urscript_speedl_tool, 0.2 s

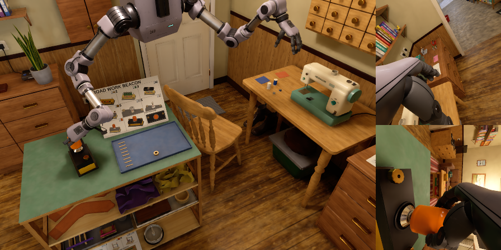R -647 888 959, -60 68 42, -58 -1 -81, 52, tips 15 13 124, 23 80 126, 5 80 125, -12 43 56, -28 40 51. L 488 579 1276, 0 100 0, -64 0 77, 96, tips 15 12 123, 26 -105 124, 5 -106 125, -16 -106 122, -40 -102 103. Base. Camera 1050, -3 65 76, 100 5 0

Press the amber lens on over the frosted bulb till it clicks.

speedl(in_tool([0.038, -0.001, 0.034, 0.00, 0.00, 0.00]), a=5) # right
rq_move(158) # right
set_thumb([0.000, 0.000, 0.000]) # right
set_index([0.000, 0.000, 0.000]) # right
set_middle([0.000, 0.000, 0.000]) # right
set_ring([0.000, 0.000, 0.000]) # right
set_little([0.000, 0.000, 0.000]) # right
speedl(in_tool([0.000, 0.000, 0.000, 0.00, 0.00, 0.00]), a=5) # left
rq_move(0) # left
set_thumb([0.000, 0.000, 0.000]) # left
set_index([0.000, 0.000, 0.000]) # left
set_middle([0.000, 0.000, 0.000]) # left
set_ring([0.000, 0.000, 0.000]) # left
set_little([0.000, 0.000, 0.000]) # left
set_base([0.000, 0.000, 0.00])
